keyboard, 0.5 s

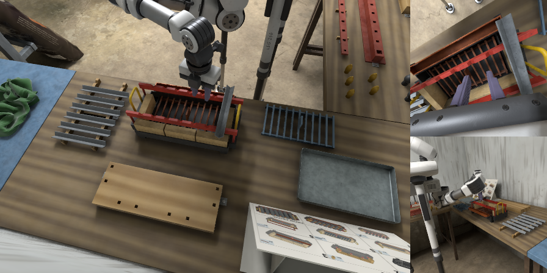R -30 611 484, 0 100 0, 90 0 -44, 33. Base. Camera 770, -2 88 48, 100 3 0

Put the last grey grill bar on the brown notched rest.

> d70 f14 s23 q12
